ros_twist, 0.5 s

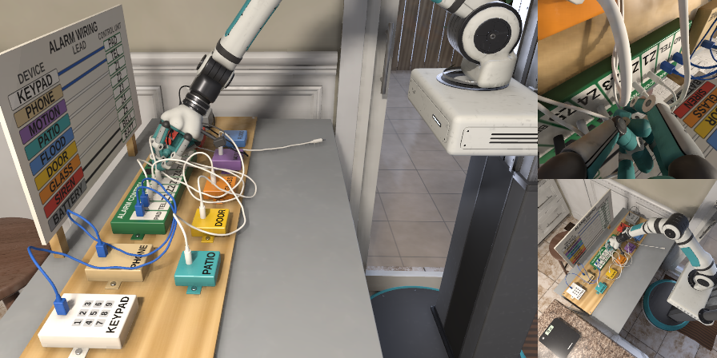R 752 71 918, 50 44 -74, 78 13 61, 18, tips 0 32 88, 5 -2 141, -6 -10 125, -7 3 143, 18 4 103. Base. Camera 459 944 1377, 4 -87 -49, -100 -4 -1

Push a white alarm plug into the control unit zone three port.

twist: {linear: {x: -0.001, y: 0.000, z: 0.001}, angular: {x: 0.00, y: 0.00, z: 0.00}}
gripper: {position: 0.027}
thumb: {thumb_x: 0.000, thumb_y: 0.000, thumb_z: 0.000}
index: {index_x: 0.042, index_y: -0.015, index_z: 0.021}
middle: {middle_x: 0.000, middle_y: 0.000, middle_z: 0.000}
ring: {ring_x: -0.034, ring_y: 0.029, ring_z: 0.016}
little: {little_x: 0.000, little_y: 0.000, little_z: 0.000}
cmd_vel: {linear: {x: 0.000, y: 0.000}, angular: {z: 0.000}}
